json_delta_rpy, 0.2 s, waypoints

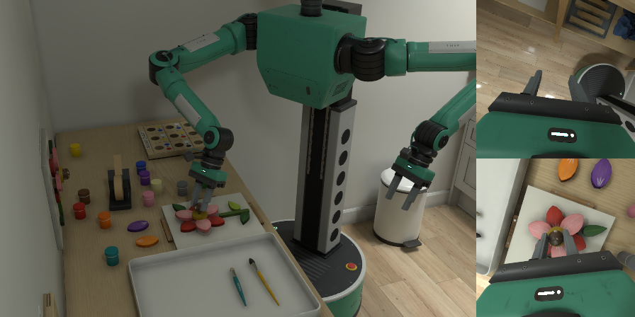R 648 52 76, 42 1 -91, 1 -100 0, 31. L 295 513 123, 39 -14 -91, -34 -94 0, 56. Base. Camera 1549 1015 936, -66 -59 -47, -67 74 1

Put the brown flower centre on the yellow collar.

{"right": {"position": {"x": 0.5, "y": -0.2, "z": -5.9}, "rotation": {"roll": -0.3, "pitch": 0.4, "yaw": -0.5}, "grip": 0.00}, "left": {"position": {"x": 0.1, "y": 0.0, "z": -0.2}}, "base": {"forward": 0.1, "left": 0.1, "turn_left": 0.0}}
